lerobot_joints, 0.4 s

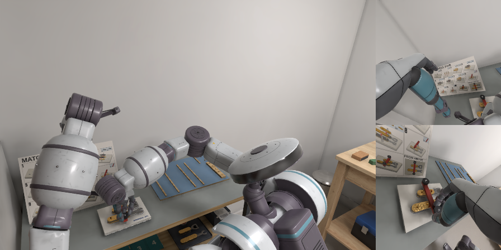R joints 143 -11 -96 85 90 -115 152, 625 268 72, 0 0 -100, 49 -87 0, 22, tips 23 35 154, 34 76 154, 9 78 154. L joints 145 68 -55 106 82 -96 38, 660 398 449, 24 -8 -97, -97 -4 -24, 119, tips 22 14 152, 30 -130 154, 6 -130 154. Torso joints 271. Base. Camera -164 690 884, 64 -65 -40, -70 -71 3
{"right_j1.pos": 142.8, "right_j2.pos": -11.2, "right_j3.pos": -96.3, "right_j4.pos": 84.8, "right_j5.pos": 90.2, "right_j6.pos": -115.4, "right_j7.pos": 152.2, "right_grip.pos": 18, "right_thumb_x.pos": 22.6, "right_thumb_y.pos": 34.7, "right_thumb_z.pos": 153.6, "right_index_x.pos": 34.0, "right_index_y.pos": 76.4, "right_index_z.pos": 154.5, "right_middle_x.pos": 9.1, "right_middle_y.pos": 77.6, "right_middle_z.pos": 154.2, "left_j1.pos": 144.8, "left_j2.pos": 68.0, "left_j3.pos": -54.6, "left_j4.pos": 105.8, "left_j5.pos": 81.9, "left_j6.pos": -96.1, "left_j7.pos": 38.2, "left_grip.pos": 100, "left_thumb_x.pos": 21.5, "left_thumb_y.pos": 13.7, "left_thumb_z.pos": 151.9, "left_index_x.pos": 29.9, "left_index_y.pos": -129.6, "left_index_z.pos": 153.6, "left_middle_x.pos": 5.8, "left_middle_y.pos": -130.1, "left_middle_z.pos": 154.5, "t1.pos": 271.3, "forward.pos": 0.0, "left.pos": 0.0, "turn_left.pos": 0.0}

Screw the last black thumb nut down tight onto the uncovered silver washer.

{"right_j1.pos": 143.3, "right_j2.pos": -10.1, "right_j3.pos": -96.2, "right_j4.pos": 87.9, "right_j5.pos": 87.3, "right_j6.pos": -113.2, "right_j7.pos": 146.5, "right_grip.pos": 21, "right_thumb_x.pos": 22.2, "right_thumb_y.pos": 33.2, "right_thumb_z.pos": 153.9, "right_index_x.pos": 34.0, "right_index_y.pos": 79.4, "right_index_z.pos": 154.6, "right_middle_x.pos": 9.1, "right_middle_y.pos": 79.7, "right_middle_z.pos": 153.9, "left_j1.pos": 144.8, "left_j2.pos": 68.0, "left_j3.pos": -54.6, "left_j4.pos": 105.9, "left_j5.pos": 81.9, "left_j6.pos": -96.1, "left_j7.pos": 38.2, "left_grip.pos": 100, "left_thumb_x.pos": 21.5, "left_thumb_y.pos": 13.7, "left_thumb_z.pos": 151.9, "left_index_x.pos": 29.9, "left_index_y.pos": -129.6, "left_index_z.pos": 153.6, "left_middle_x.pos": 5.8, "left_middle_y.pos": -130.1, "left_middle_z.pos": 154.5, "t1.pos": 271.3, "forward.pos": -0.1, "left.pos": -0.1, "turn_left.pos": 0.0}
